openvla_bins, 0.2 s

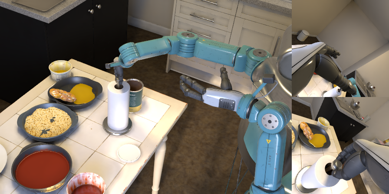R -117 -82 1666, -7 77 63, -24 -63 74, 27, tips 13 23 125, 21 65 125, 5 65 125. L 159 -59 1049, -29 -63 73, 96 -23 18, 96, tips 15 12 123, 21 -106 124, 4 -106 125. Camera 2040, 6 -77 -64

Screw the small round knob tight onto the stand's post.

129 128 128 125 164 157 33 128 128 128 128 128 128 128 128 128 128 128 128 128 128 128 255 128 128 128 128 128 128 128 128 128
